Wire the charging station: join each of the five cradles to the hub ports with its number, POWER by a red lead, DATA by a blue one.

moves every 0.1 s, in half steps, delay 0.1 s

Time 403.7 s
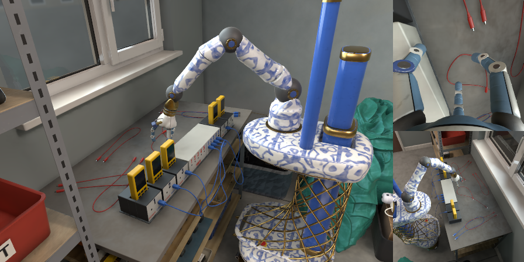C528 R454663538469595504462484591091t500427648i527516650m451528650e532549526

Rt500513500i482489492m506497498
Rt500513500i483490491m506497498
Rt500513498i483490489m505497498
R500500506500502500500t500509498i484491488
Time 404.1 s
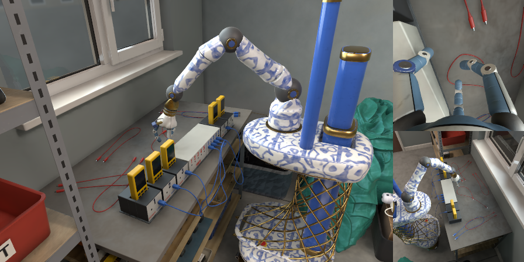C528 R454663538469595504461484591058t500442648i505503641m459524648e532549526

R500500524500512503500i485492487
R499500548498526507500i486492485
R499502575498542510500i489494486
R498504596498554510500i493496488
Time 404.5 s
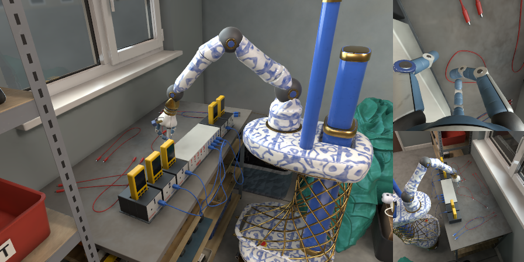C528 R454663546467594507474484595058t500450646i487493625m461523647e532549527

R498506608499562511500i496498490
R499506612502564511500i498499492
R499506612505564515500i499499492
R499506612506564513500t500504498i499499492
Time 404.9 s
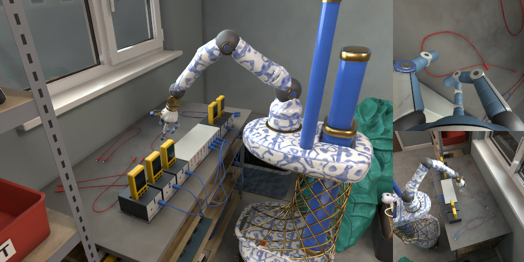C528 R454664570466591522521484597062t500450647i482490613m461523647e528554527

R499508612508564512500t500505498i500500493
R496508612509564511500i500500493
R496508612509566511500t500504498i500500493
R496510612511566509500t500503498i501500493
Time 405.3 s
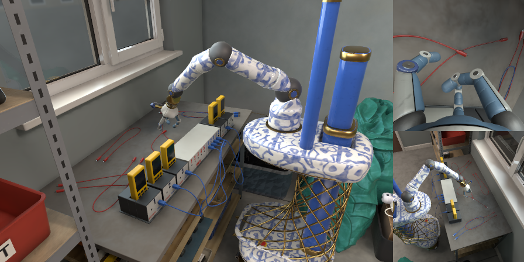C528 R453666595473587541565484575059t500454644i481489603m461523647e519569524

R496510612513564510500i501500493
R495510607514562507500t500502498
R496510590512552505500t500503498
R497508571511542504500t500503498
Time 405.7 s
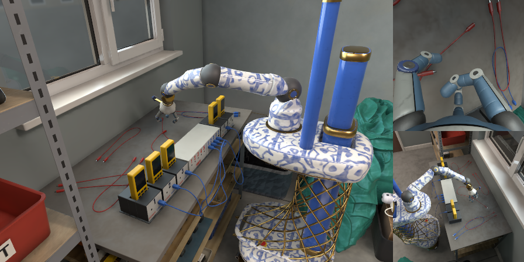C528 R453668619492582556592485535056t500458642i482489596m461523647e512592531

R499504554507530502500t500503498
R500504540506520500500
R500504521504512502500
hold
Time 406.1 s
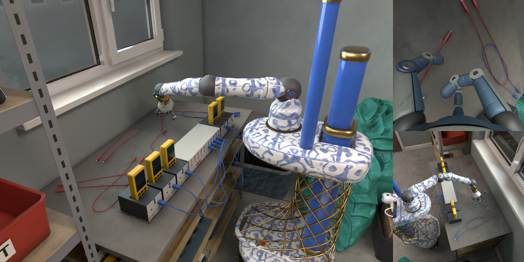C528 R453669630504579561598484514054t500461640i482489596m461523647e512601540

hold
hold
B503500500
B509500500
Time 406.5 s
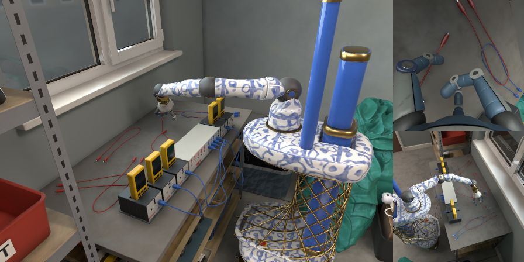C528 R453669630504579561598485514054t500462640i482489596m461523647e511601540

R500500500 B517500500
B519500500
B515500500
hold
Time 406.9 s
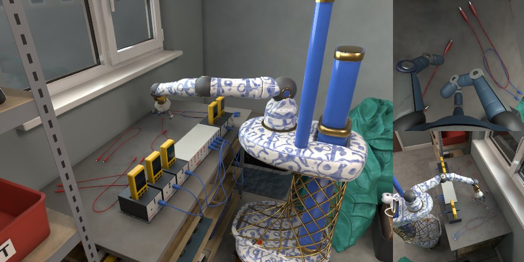C528 R447669633504579561598485514054t500462640i482489596m461523647e505601543

hold
hold
hold
hold
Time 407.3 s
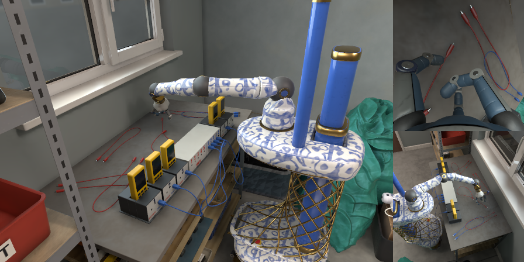C528 R447669633504579561598485514054t500462640i482489596m461523647e505601543

hold
Rt500503500m513493500
Rm508496503
Rm509495503
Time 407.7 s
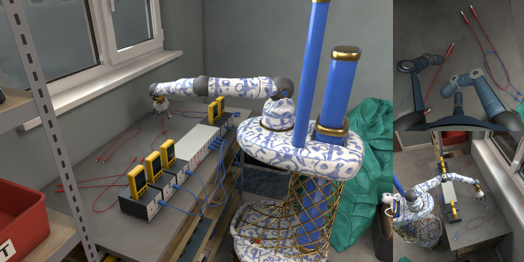C528 R446669633504579561598485514047t500464640i482489596m468519648e505601543

Rm510494502
Rm512493499
Rm514492498
Rm514492497
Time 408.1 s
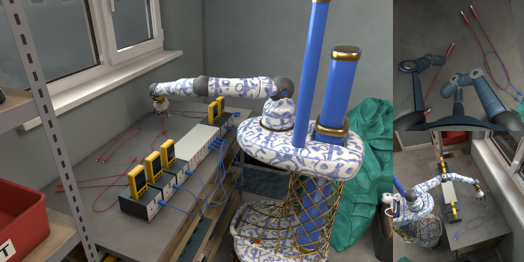C528 R446669633504579561598485514038t500465640i482489596m479512649e505601543

Rt500499501m513492497
Rm513493496
hold
Rm505497498
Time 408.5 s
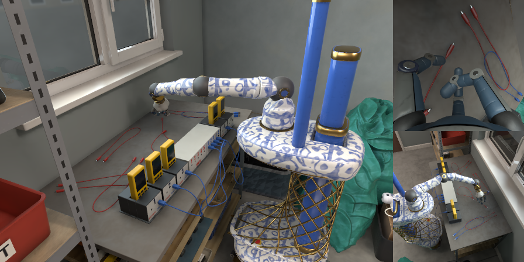C528 R446669633504579561598485514027t500464641i482489596m494504645e505601543

Rt500499501
R500502503
R496510517500502500500
R492520531500506500500
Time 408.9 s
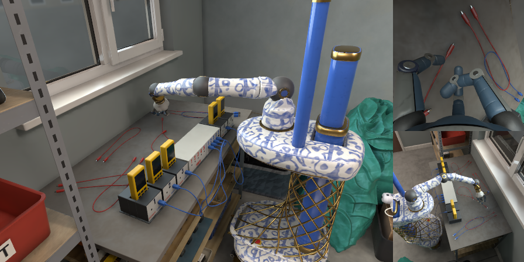C528 R446669634504579561598485513026t500463641i482489596m496502644e505602546

R489530539500508500500
R489536536500508500500
R495534525
R498530513
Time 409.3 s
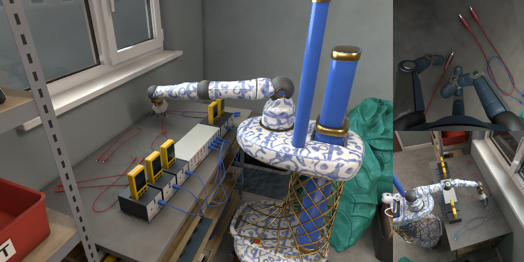C528 R445677642508579561598484508026t500463641i482489596m496502644e510614564

R497522503e520528541
R501518502e511518519
R500512500e506510510
R502508499e506510510
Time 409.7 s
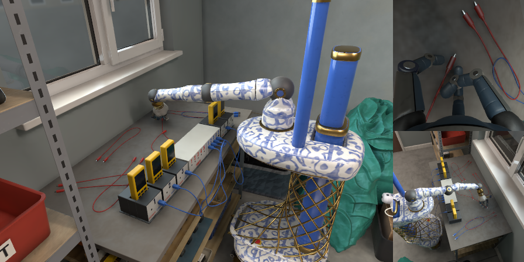C528 R444681642507579561598485508026t500463641i482489596m496502644e513619570

Re504506507
R500500500
Rt500502498
hold
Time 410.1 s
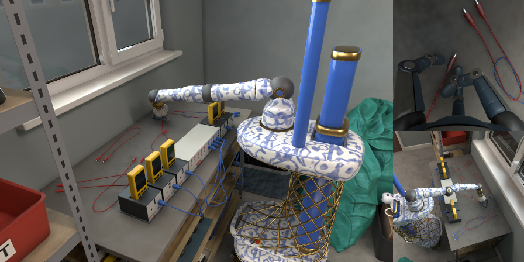C528 R444681642507579561598485508025t500464639i482489596m496502644e513619571

Rt500501498
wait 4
R500500500
hold
hold
R502502499e495498491
Re492496488
R500500500
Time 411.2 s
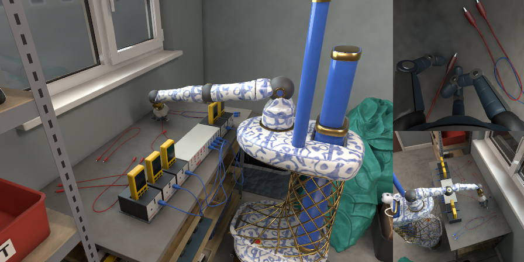C528 R445682642507579561598484508025t500464639i482489596m496502644e513619569

hold
hold
R500500500
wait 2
Rt500495500
Rt500494499
Rt500493498
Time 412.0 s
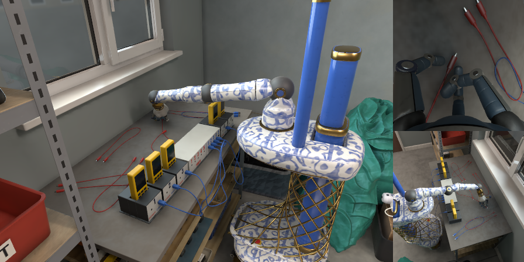C528 R445682642507579561598485508027t500462639i482489596m496502644e513619569

Rt500496497
Rt500500497
Rt500502502
Rt500502504
Rt500501504m500500499
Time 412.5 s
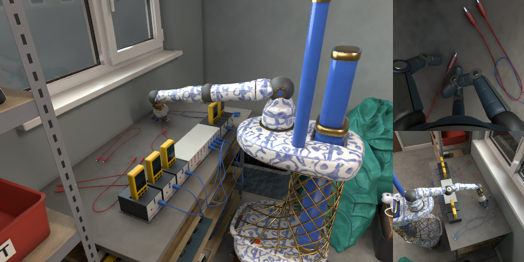C528 R445682642507579561598485508028t500459637i482489596m496502644e513619569

Rt500501503
Rt500503502
Rt500505500m500500501
Rt500505498m500500501
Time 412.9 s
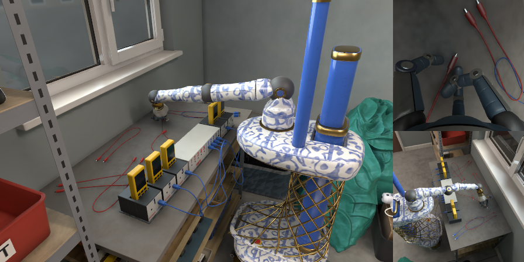C528 R444681642507579561599485508026t500463640i482489596m496502644e512619569

hold
Rt500502499
R500498500
Rt500501500
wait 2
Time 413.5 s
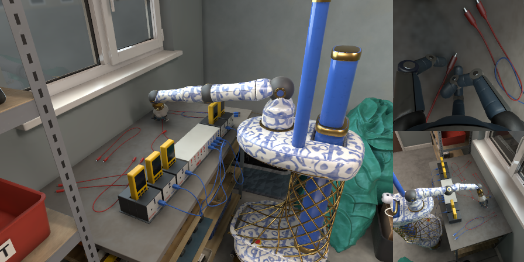C528 R444682642507579561598485508024t500466640i482489596m496502644e513619569

Rt500500501
Rt500498502
hold
Rt500498502
Rt500499500
Rt500500499
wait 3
Rt500509500
Rt500513504
Rt500513504
Rt500515502
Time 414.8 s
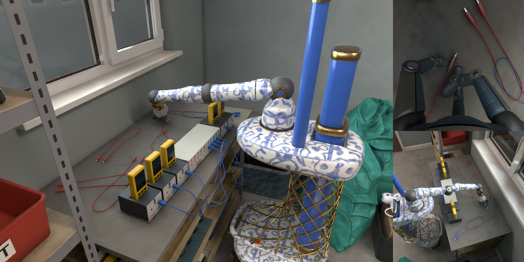C528 R444682642507579561598485508017t500475642i482489596m496502644e513619569

Rt500518498
Rt500522493m500498499
Rt500525487m500494497
Rt500525486m502486495
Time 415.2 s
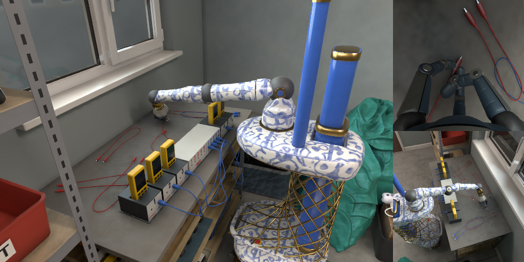C528 R444681642507579561599485508012t500491643i482489596m494510647e513619569

Rt500523485m506480491
Rt500519487m510477489
Rt500514490m510477489
hold
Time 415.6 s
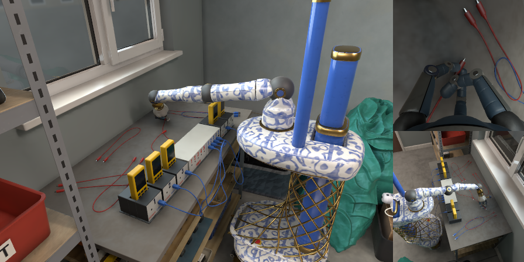C528 R444682642507579561598485508011t500496642i482489596m494514646e513619569

R500496500e495494491
R502478499e478462459
R506454495e467436436
R513428491e473418428
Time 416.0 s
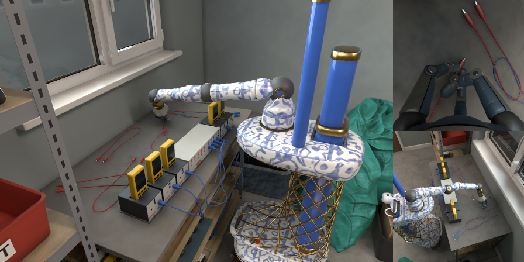C528 R445678642507579561599485508011t500495642i482489596m494514646e509611562

R521408497
R531398502
R534400505
R529414506
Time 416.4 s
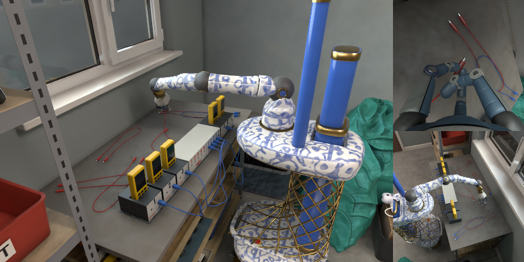C528 R450659642507579561599485508011t500495642i482489596m494514646e507592550

R524432506
R518450506
R512464505
R507480502
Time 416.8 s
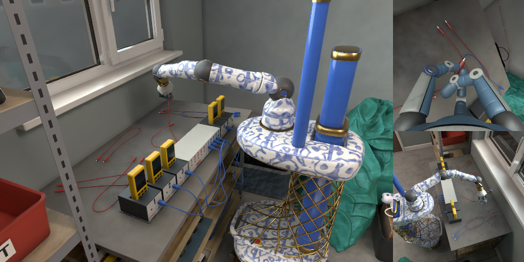C528 R455645643507579561599485508011t500495642i482489596m494514646e508583548

hold
hold
hold
hold
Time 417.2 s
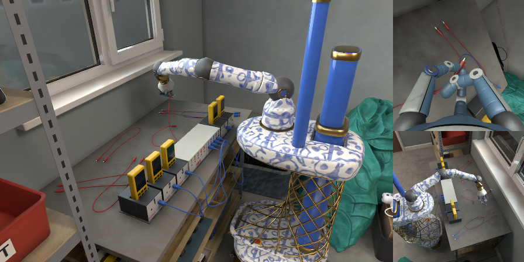C528 R456644643507579561599485508011t500495642i482489596m494514646e508583548

hold
hold
hold
hold
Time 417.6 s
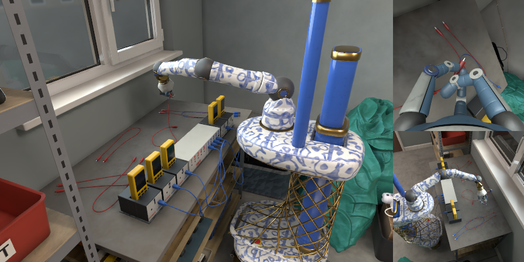C528 R456644643507579561599485508011t500495642i482489596m494514646e508583548

hold
hold
B498503500
B496508500
B494513500
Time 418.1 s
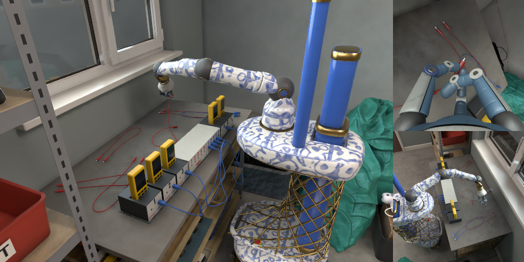C528 R456644641507579561599485508011t500495642i482489596m494514646e508583546

B492517500
B490521500
B488525500
B486529500
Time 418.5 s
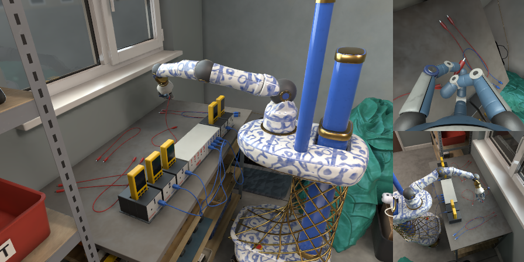C528 R455644631507579561599485508011t500495642i482489596m494514646e508583536

B485532500
B484535500
B482538500
B481540500
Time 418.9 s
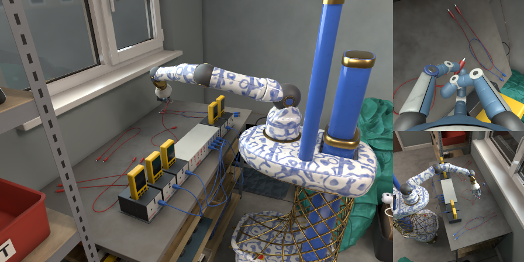C528 R455644615507579561599485508011t500495642i482489596m494514646e507583520

B480542500
B480543500
B479543500
B479543500
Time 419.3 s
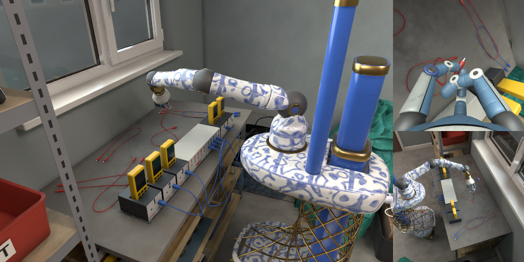C528 R454644594507579561599485508011t500495642i482489596m494514646e506583499

B479543500
B480543500
B481542500
B482540500
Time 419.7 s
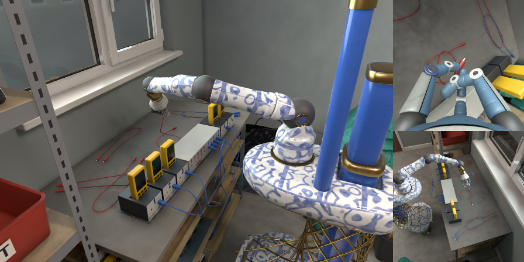C528 R453644573507579561599485508011t500495642i482489596m494514646e506583478

B482537500
B483535500
B485532500
B487528500
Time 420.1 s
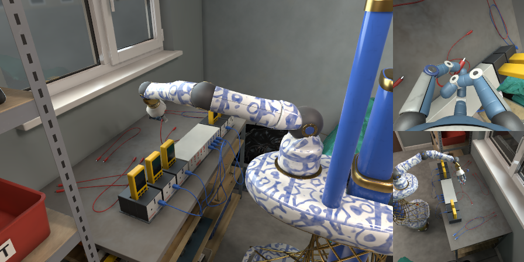C528 R452644556507579561599485508011t500495642i482489596m494514646e505583461

B488524500
B490520500
B492517500
B494512500
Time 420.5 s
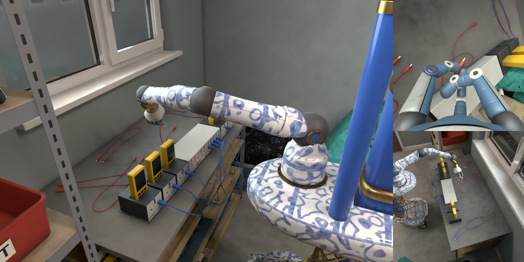C528 R452644546507579561599485508011t500495642i482489596m494514646e505583451

B497508500
hold
hold
hold
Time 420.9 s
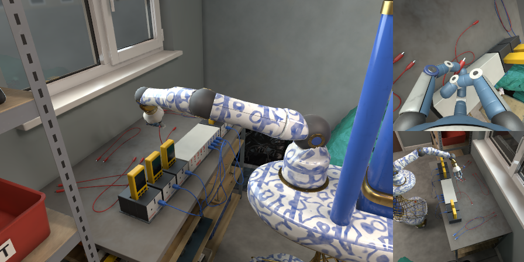C528 R452644544507579561598485508011t500495642i482489596m494514646e504583449

hold
hold
R516504507498490507500
R540508516496478517500
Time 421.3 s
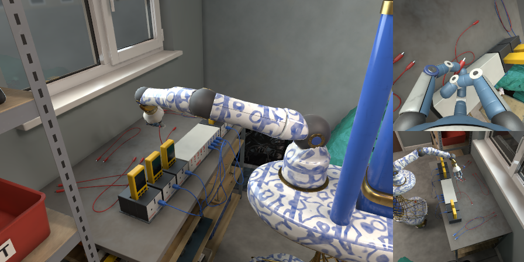C528 R453644545504579561598487511011t500495642i482489596m494514646e505580448

R563514527494466526500
R575520535490460532500
R570516527491464526500
R557508514491470521500
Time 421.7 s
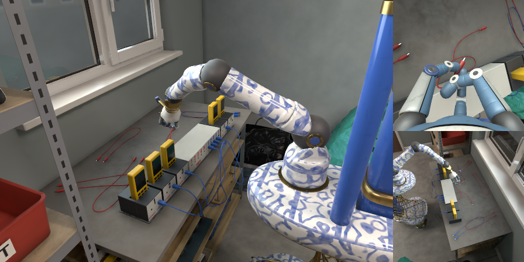C528 R467649550473580553593507536011t500495642i482489596m494514646e519555458

R550508509492474518500
R552506511492476518500
R557500499490476519500
R562496481489476518500
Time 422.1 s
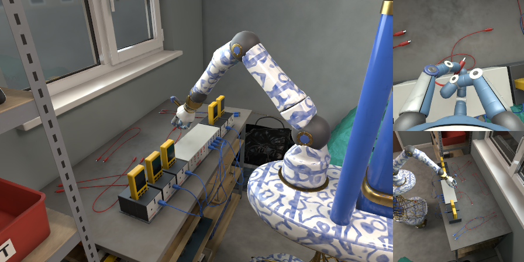C528 R478651550455578543583520552011t500495642i482489596m494514646e547545483

R566494472489476518500
R574496457489476518500
R584496438487476516500
R588498422487478516500
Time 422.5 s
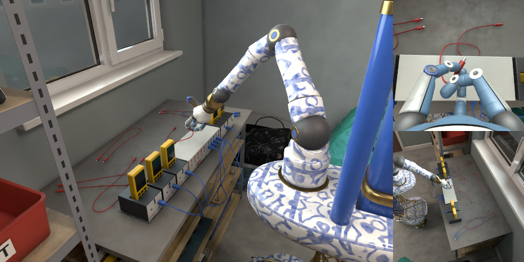C528 R493650540440575529570532564011t500495642i482489596m494514646e581545497

R586504416487478516500
R583516416488478513500
R579530414486478512500
R561546411485476513500
